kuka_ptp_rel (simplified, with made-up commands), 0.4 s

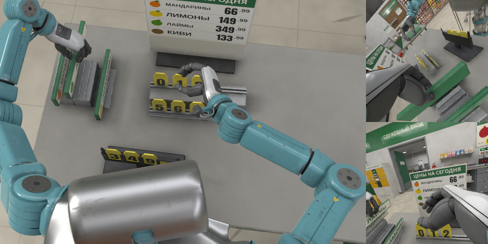R joints 66 28 -83 108 12 -40 120, 490 81 271, 7 82 -57, 99 1 14, 23, tips 15 27 125, 21 65 125, 4 65 125. L joints 50 47 -22 65 -96 98 103, 494 400 211, -1 5 -100, -19 98 5, 9, tips 15 -34 124, 21 -57 126, 4 -58 125. Torso joints 391. Base. Camera -45 -92 1440, 34 11 -94, 30 -95 0

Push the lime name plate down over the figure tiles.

R: PTP_REL {A1 -0.01, A2 0.03, A3 0.01, A4 0.05, A5 -0.01, A6 -0.01, A7 0.01}
R: GRIP(23.4)
L: PTP_REL {A1 0.20, A2 0.13, A3 0.05, A4 0.37, A5 0.13, A6 0.29, A7 0.42}
L: GRIP(0.0)
